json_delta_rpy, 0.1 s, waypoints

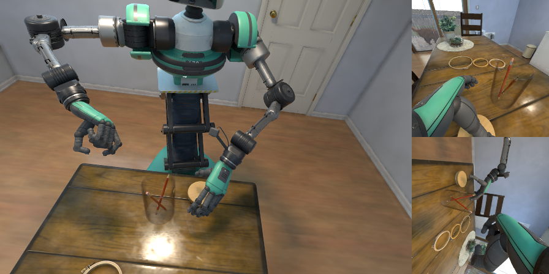R 549 -311 251, 78 -14 -61, 12 99 -7, 17, tips 17 25 106, 17 69 108, 7 44 74, -10 40 66, -22 39 59. L 574 -51 89, -18 -58 -79, -96 28 1, 96, tips 15 22 117, 21 -115 118, 4 -116 120, -13 -117 115, -28 -114 96. Camera 967 -151 688, -72 21 -67, 19 98 11

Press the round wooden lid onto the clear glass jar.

{"right": {"position": {"x": -1.4, "y": -4.3, "z": 1.7}, "rotation": {"roll": 0.1, "pitch": 0.1, "yaw": 2.2}, "grip": 0.17, "thumb": {"thumb_x": 0.1, "thumb_y": -0.3, "thumb_z": 0.0}, "middle": {"middle_x": 0.0, "middle_y": 0.0, "middle_z": 0.1}, "ring": {"ring_x": 0.0, "ring_y": -0.1, "ring_z": -0.2}, "little": {"little_x": 0.2, "little_y": 0.0, "little_z": 0.0}}, "left": {"position": {"x": -9.4, "y": 12.4, "z": -4.9}, "rotation": {"roll": 9.6, "pitch": -2.9, "yaw": 0.4}, "thumb": {"thumb_x": 1.0, "thumb_y": 0.2, "thumb_z": -0.2}, "index": {"index_x": -0.1, "index_y": 0.4, "index_z": 0.6}, "middle": {"middle_x": 0.1, "middle_y": 0.5, "middle_z": 0.2}, "ring": {"ring_x": 0.1, "ring_y": 0.0, "ring_z": -0.1}, "little": {"little_x": 0.2, "little_y": 0.6, "little_z": 0.6}}}
